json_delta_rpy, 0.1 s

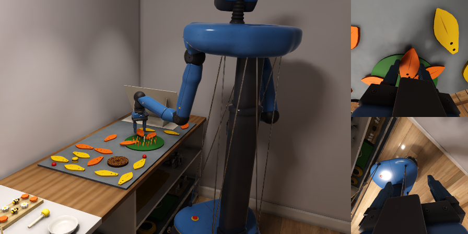R 240 -215 768, 0 0 -100, 0 -100 0, 94. L 403 418 806, -1 0 -100, -4 -100 0, 51. Base. Camera -1365 993 1527, 86 -40 -32, -41 -91 4

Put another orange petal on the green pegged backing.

{"left": {"position": {"x": 0.0, "y": 0.3, "z": -2.3}, "grip": 0.44}}
